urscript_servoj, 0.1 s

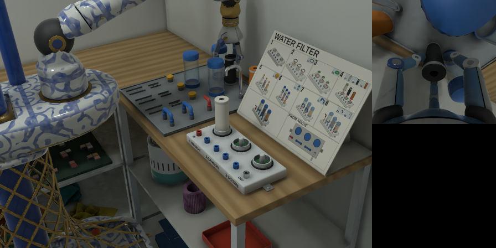R joints 3 65 17 53 -17 64 -85, 681 50 93, 0 1 -100, -12 99 1, 41, tips 0 -28 147, 25 14 147, -25 14 147. Torso joints 584. Base. Camera -135 -1278 782, 36 77 -52, 89 -45 -6
servoj([0.0555, 1.1363, 0.3025, 0.9212, -0.2914, 1.1227, -1.4903])
rq_move(182)
set_thumb([0.000, -0.028, 0.147])
set_index([0.025, 0.014, 0.147])
set_middle([-0.025, 0.014, 0.147])
set_torso([0.584])
set_base([0.000, 0.000, 0.0000])

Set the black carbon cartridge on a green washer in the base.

rq_move(211)
set_index([0.021, 0.012, 0.147])
set_middle([-0.024, 0.014, 0.147])
